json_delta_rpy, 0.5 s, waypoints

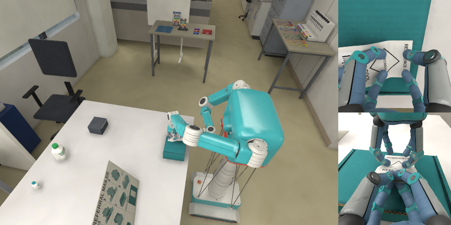R 406 -24 991, 95 12 -27, -10 -73 -67, 0, tips 0 -5 123, 6 0 124, 0 7 122, -7 0 123. L 478 -21 981, 0 0 -100, 71 70 0, 39, tips 0 26 123, 26 0 123, 0 -26 123, -26 0 123. Base. Camera 397 835 2097, 9 -70 -71, -99 -15 2

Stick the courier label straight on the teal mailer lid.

{"right": {"position": {"x": 0.2, "y": 0.2, "z": 0.1}, "thumb": {"thumb_x": -0.5, "thumb_y": 19.4, "thumb_z": -14.0}, "index": {"index_x": -24.1, "index_y": 0.0, "index_z": -17.5}, "middle": {"middle_x": -2.0, "middle_y": -16.2, "middle_z": -10.4}, "ring": {"ring_x": 16.7, "ring_y": 2.0, "ring_z": -11.1}}, "left": {"position": {"x": 0.0, "y": 0.1, "z": -12.8}, "rotation": {"roll": -0.2, "pitch": 0.6, "yaw": 0.0}, "grip": 0.32, "thumb": {"thumb_x": 0.0, "thumb_y": -0.2, "thumb_z": 0.2}, "index": {"index_x": 0.3, "index_y": 0.0, "index_z": 0.1}, "middle": {"middle_x": 0.0, "middle_y": -0.3, "middle_z": 0.1}, "ring": {"ring_x": -0.6, "ring_y": 0.0, "ring_z": -0.5}}}
